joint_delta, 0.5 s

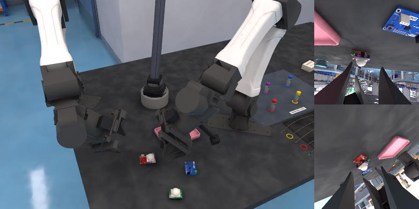R joints 33 17 105 50 43 -44, 285 -30 66, -31 67 -67, -91 -1 42, 48. L joints 33 -18 147 11 65 -29, 275 97 44, 26 -68 -69, 94 34 2, 48. Camera 741 186 590, -76 -18 -62, -23 97 0

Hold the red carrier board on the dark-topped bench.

R542484547419531342501
